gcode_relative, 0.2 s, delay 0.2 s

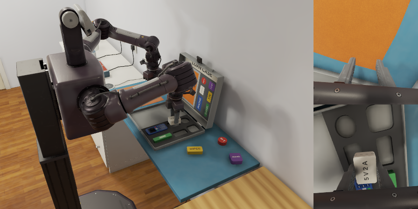R 480 -18 892, 0 0 -100, -10 -100 0, 39. L 506 305 894, 0 0 -100, 96 27 0, 40. Base. Camera -62 -966 1700, 35 75 -55, 91 -42 0

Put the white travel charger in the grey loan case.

T1 G91 G1 X0.7 Y1.7 Z-11.5 A0.1 B0.0 C0.6 S0.0
